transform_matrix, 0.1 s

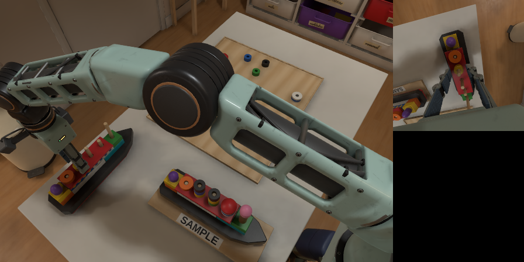R 689 161 119, 0 0 -100, 100 5 0, 44. Base. Camera 218 230 767, 35 -42 -83, -79 -61 -2
matrix: -0.049 0.999 -0.001 0.689 0.999 0.049 -0.005 0.161 -0.005 -0.002 -1.000 0.119; gripper: 0.044
base: 0.000 0.000 0.000

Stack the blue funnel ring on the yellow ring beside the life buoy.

matrix: -0.050 0.999 0.001 0.689 0.999 0.050 -0.004 0.159 -0.004 0.001 -1.000 0.151
